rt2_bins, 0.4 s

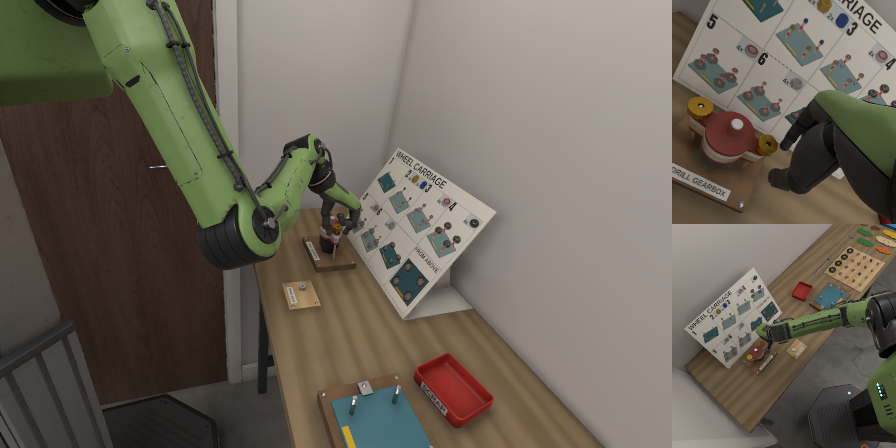R 416 -374 118, 0 0 -100, 64 -77 0, 15, tips 15 26 124, 15 68 125, 6 43 74, -10 40 66. Base. Camera -287 -607 533, 83 28 -47, 38 -92 12

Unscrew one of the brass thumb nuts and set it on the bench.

0 156 142 128 128 128 153 215 128 128 128 128 128 128 128 128 128 128 128 128 128 128 128
